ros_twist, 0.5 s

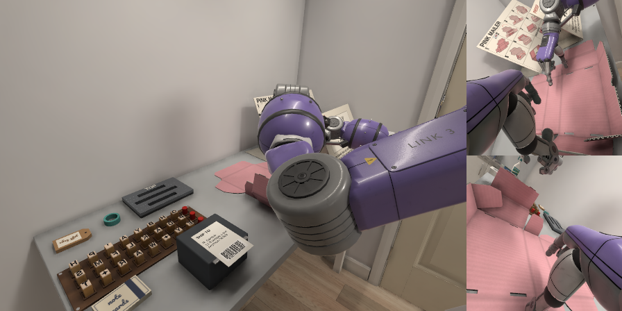R 558 -133 40, 15 30 -94, 41 85 34, 58, tips 15 -3 124, 14 96 126, 6 44 74, -10 40 66. L 502 56 157, 10 6 -99, -49 87 0, 29, tips 16 -16 107, 16 -78 107, 7 -44 74, -10 -41 66. Base. Camera 177 614 449, 62 -68 -39, -73 -68 1

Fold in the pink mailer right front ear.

right_twist: {linear: {x: 0.000, y: 0.000, z: 0.000}, angular: {x: 0.00, y: 0.00, z: 0.00}}
right_gripper: {position: 0.040}
right_thumb: {thumb_x: 0.118, thumb_y: 0.155, thumb_z: -0.061}
right_index: {index_x: 0.019, index_y: 0.087, index_z: -0.048}
right_middle: {middle_x: -0.005, middle_y: 0.152, middle_z: 0.091}
right_ring: {ring_x: -0.010, ring_y: 0.100, ring_z: 0.099}
left_twist: {linear: {x: 0.000, y: 0.000, z: 0.000}, angular: {x: 0.00, y: 0.00, z: 0.00}}
left_gripper: {position: 0.029}
left_thumb: {thumb_x: 0.000, thumb_y: 0.000, thumb_z: 0.000}
left_index: {index_x: 0.000, index_y: 0.000, index_z: 0.000}
left_middle: {middle_x: 0.000, middle_y: 0.000, middle_z: 0.000}
left_ring: {ring_x: 0.000, ring_y: 0.000, ring_z: 0.000}
cmd_vel: {linear: {x: 0.000, y: 0.000}, angular: {z: 0.000}}
